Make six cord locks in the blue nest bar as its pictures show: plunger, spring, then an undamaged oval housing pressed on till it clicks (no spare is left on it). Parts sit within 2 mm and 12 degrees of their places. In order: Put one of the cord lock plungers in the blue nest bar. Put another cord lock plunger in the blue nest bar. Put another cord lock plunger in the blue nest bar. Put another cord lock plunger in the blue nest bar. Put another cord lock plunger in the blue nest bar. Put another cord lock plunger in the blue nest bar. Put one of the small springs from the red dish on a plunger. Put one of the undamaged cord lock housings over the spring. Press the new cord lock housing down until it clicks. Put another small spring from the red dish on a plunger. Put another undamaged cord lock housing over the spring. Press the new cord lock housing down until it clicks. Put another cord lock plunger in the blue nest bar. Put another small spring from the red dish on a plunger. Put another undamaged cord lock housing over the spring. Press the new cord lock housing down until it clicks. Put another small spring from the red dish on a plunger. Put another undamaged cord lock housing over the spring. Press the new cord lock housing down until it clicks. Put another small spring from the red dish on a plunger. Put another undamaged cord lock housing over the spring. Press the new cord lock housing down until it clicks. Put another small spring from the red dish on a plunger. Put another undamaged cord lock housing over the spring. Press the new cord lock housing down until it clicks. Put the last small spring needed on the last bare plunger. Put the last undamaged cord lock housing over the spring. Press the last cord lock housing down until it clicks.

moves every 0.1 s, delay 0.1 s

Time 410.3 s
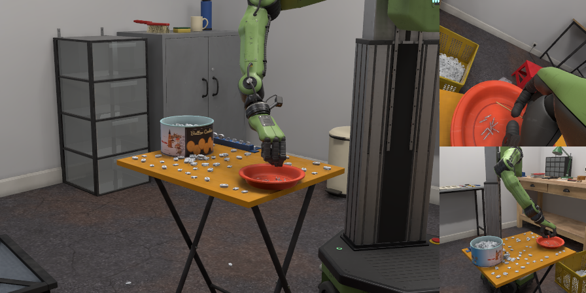C513 R535600603503600493534493406000t518536606i519558608m507544574r490541566e532496671

R500523500e501523502
R500522499e500523500
R500517499e500518499
R500508499
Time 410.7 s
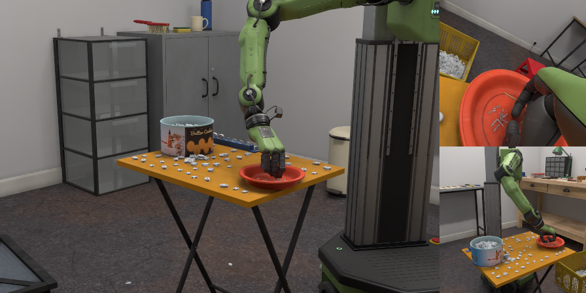C513 R535608603503600493533493406000t518536606i519558608m507544574r490541566e532504671

hold
Rt500499502
R501502501
Ri499501501
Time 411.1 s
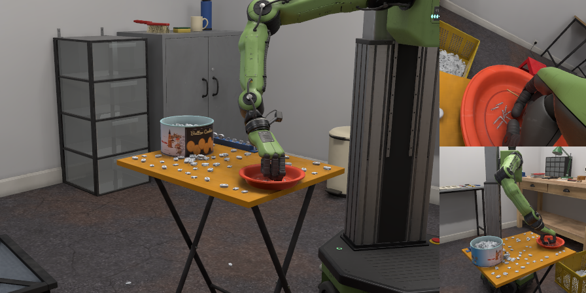C513 R535610602503600493534493406000t518537605i519558607m507544574r490541566e532506670

Rt500498502
R500500501501499499500
R500499501t500498503
R499499500t500498502
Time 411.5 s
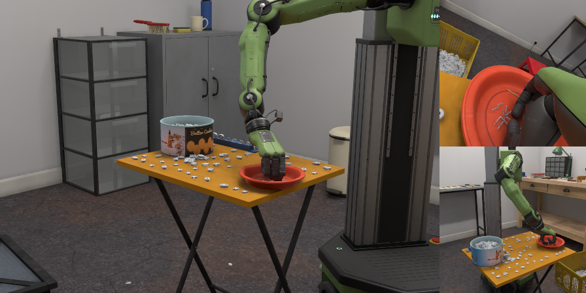C513 R536610603503600493534493406000t517537606i518558608m507544574r490541566e532506670

R498500500t500498502
R498502501
R499503501499501501500
R499503501
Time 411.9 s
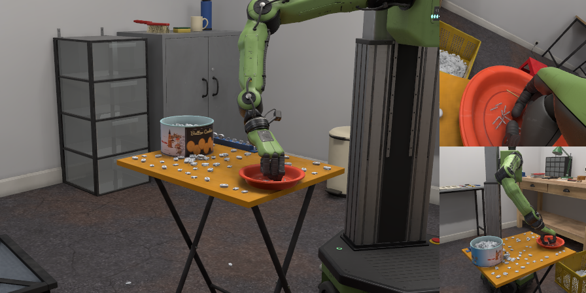C513 R535609602503600494534493406000t518536607i518559608m507544574r490541566e532506670

hold
R500503500i500499500
hold
Rt500501502i501496500
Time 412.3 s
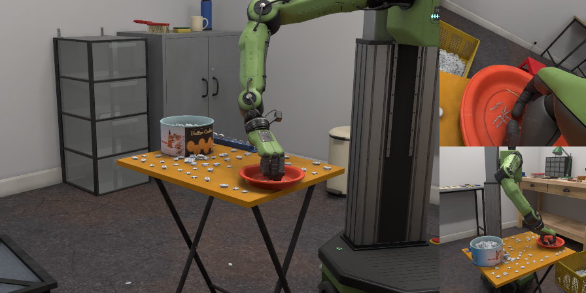C513 R535610602502600493534493406000t518536606i518558608m507544574r490541566e532506670

Rt500503501i501495500
Ri501495500
Rt500502501i500496500
hold
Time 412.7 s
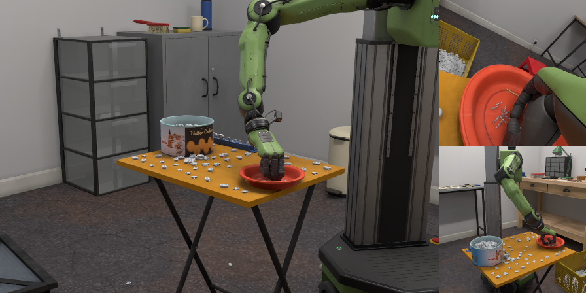C513 R535610602502600493534493406000t518539605i519553607m507544574r490541566e532506670

Rt500502501
Rt500499500i500500501
Rt500501499i500498499m500500498r500500498
Rm500500497r500500497
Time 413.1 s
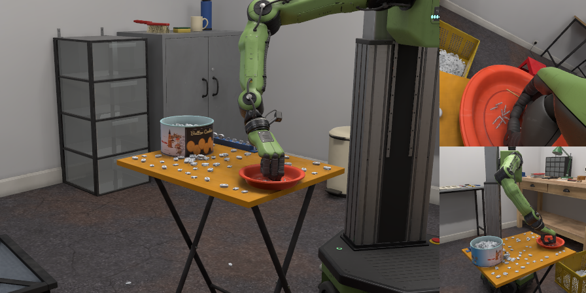C513 R535610602502600493534493406000t518540606i519552607m507544574r490541566e532506670

Rm500500497
Rm500500497r500500497
hold
Rm500500497r500500497
hold
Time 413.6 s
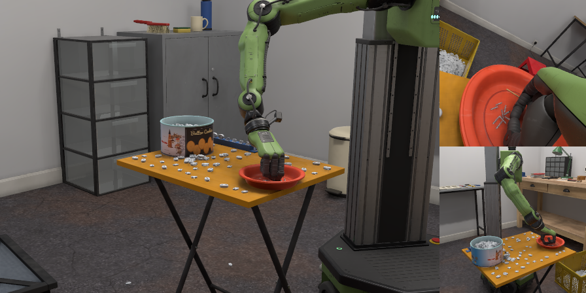C513 R535610602503600493534492406000t518539605i519552607m507544569r490541561e532506670

hold
R500500500
hold
hold
hold
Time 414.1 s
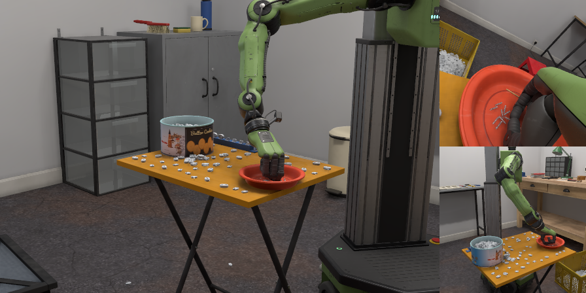C513 R535610602503600493534493406000t518539605i519551607m507544568r490541560e532506670

R500500500
hold
hold
hold
hold
